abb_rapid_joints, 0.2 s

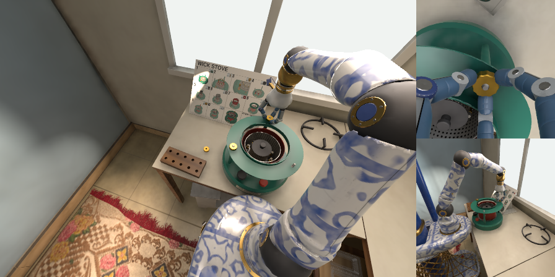R joints 14 24 29 92 -13 67 105, 546 66 1007, 0 0 -100, 5 -100 0, 23, tips 0 -19 146, 17 10 146, -17 10 146. Torso joints 499. Base. Camera 35 174 1514, 53 18 -83, 32 -95 -1
MoveAbsJ [13.5,23.6,28.7,91.6,-12.5,67.0,105.1], vmax, fine, tool0;
g_MoveTo 23.2;
Set_thumb [0.0,-19.4,146.1];
Set_index [16.8,10.0,146.3];
Set_middle [-17.4,9.8,146.4];
Set_torso [498.9];
Set_base [0.0,0.0,0.0];

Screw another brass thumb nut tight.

MoveAbsJ [13.3,23.8,28.7,90.9,-12.5,67.8,105.1], vmax, fine, tool0;
g_MoveTo 8.3;
Set_thumb [0.0,-7.1,140.3];
Set_index [2.6,0.2,138.2];
Set_middle [-2.8,1.1,137.8];
Set_base [0.1,0.0,0.0];
